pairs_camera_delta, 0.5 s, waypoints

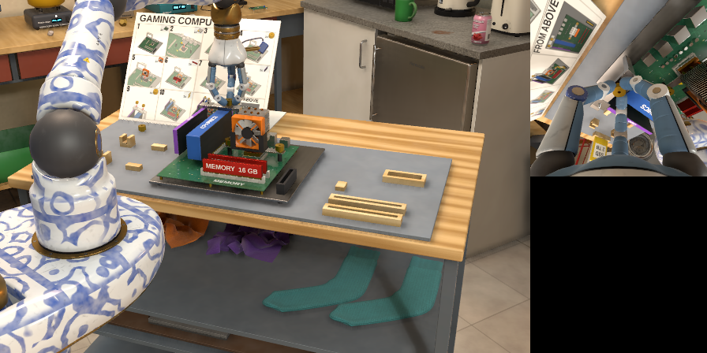R -86 -185 1602, 1 90 43, -13 42 -90, 13, tips 0 -13 146, 14 2 146, -10 12 146. Base. Camera 638, -2 -90 -43

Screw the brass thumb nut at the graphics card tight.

position x=-1 y=-1 z=-2 rotation rx=+0.3 ry=+13.1 rz=+6.1 grip=-12 thumb thumb_x=+1 thumb_y=+16 thumb_z=-8 index index_x=-26 index_y=+1 index_z=-12 middle middle_x=+11 middle_y=-22 middle_z=-12
